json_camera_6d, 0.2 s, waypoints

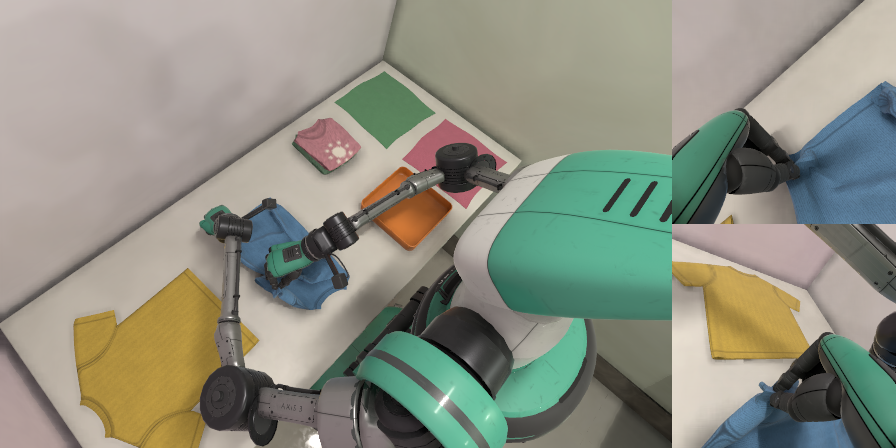R -134 142 921, -26 57 78, -94 3 -33, 0, tips 15 40 125, 17 54 126, 7 45 63, -10 43 56, -22 42 51. L -275 23 1029, -4 47 88, 64 69 -34, 0, tips 19 -43 126, 16 -52 126, 7 -45 63, -10 -43 56, -22 -42 51. Base. Camera 992, 10 -46 -88
{"right": {"position": [-0.134, 0.142, 0.921], "rotation": [0.216, 0.819, -0.531, -0.942, 0.033, -0.333], "gripper": 0.000, "thumb": [0.015, 0.040, 0.125], "index": [0.017, 0.054, 0.126], "middle": [0.007, 0.045, 0.063], "ring": [-0.010, 0.043, 0.056], "little": [-0.022, 0.042, 0.051]}, "left": {"position": [-0.275, 0.023, 1.029], "rotation": [0.767, -0.549, 0.331, 0.640, 0.689, -0.341], "gripper": 0.000, "thumb": [0.019, -0.043, 0.126], "index": [0.016, -0.052, 0.126], "middle": [0.007, -0.045, 0.063], "ring": [-0.010, -0.043, 0.056], "little": [-0.022, -0.042, 0.051]}, "base": [0.000, 0.000, 0.000]}

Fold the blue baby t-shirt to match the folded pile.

{"right": {"position": [-0.119, 0.126, 0.926], "rotation": [0.231, 0.794, -0.562, -0.925, 0.001, -0.379], "gripper": 0.000, "thumb": [0.017, 0.063, 0.116], "index": [0.020, 0.030, 0.116], "middle": [0.007, 0.045, 0.063], "ring": [-0.010, 0.043, 0.056], "little": [-0.021, 0.042, 0.051]}, "left": {"position": [-0.268, 0.016, 1.031], "rotation": [0.758, -0.505, 0.413, 0.644, 0.682, -0.347], "gripper": 0.000, "thumb": [0.017, -0.066, 0.116], "index": [0.021, -0.028, 0.115], "middle": [0.007, -0.045, 0.063], "ring": [-0.010, -0.043, 0.056], "little": [-0.021, -0.042, 0.051]}, "base": [0.000, 0.000, 0.000]}
